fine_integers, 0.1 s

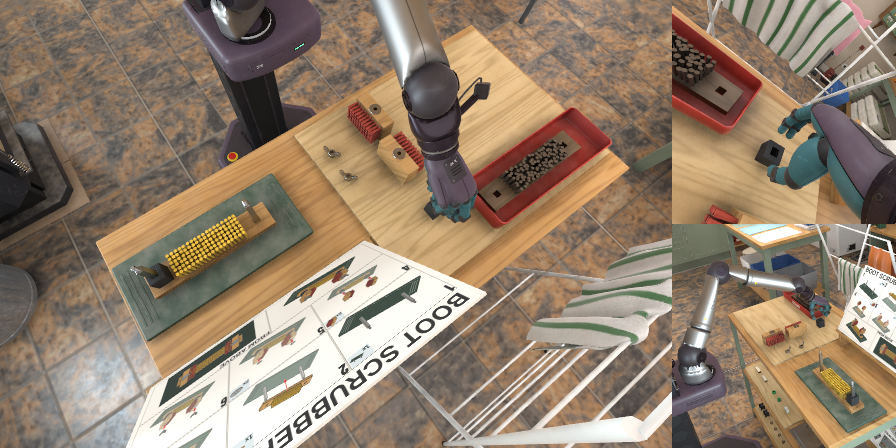R 703 81 70, 0 1 -100, 100 0 0, 49, tips 15 15 124, 24 79 126, 6 79 126, -10 40 66, -22 39 59. Base. Camera 783 -242 660, -26 19 -95, 57 82 1
70335,8128,7031,-22134,-22203,-21,4913,1470,1479,12435,2375,7871,12573,635,7912,12559,-955,4002,6612,-2165,3949,5899,0,0,0

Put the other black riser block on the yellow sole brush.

70397,8169,6848,-22141,-22216,-67,4937,1480,1454,12436,2373,7889,12575,632,7917,12555,-960,3996,6549,-2153,3950,5906,-20,6,-1
